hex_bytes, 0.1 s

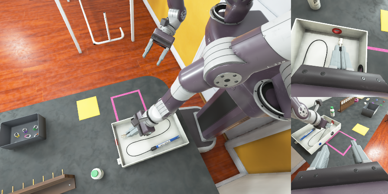R 50 520 475, -47 49 -73, -87 -16 46, 61. L -39 681 182, -62 75 -24, -33 4 94, 5. Camera 722, 4 88 47, 100 -4 0

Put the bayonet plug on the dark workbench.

7F68118A38577E27897267FC8077E978881A8B8FFF
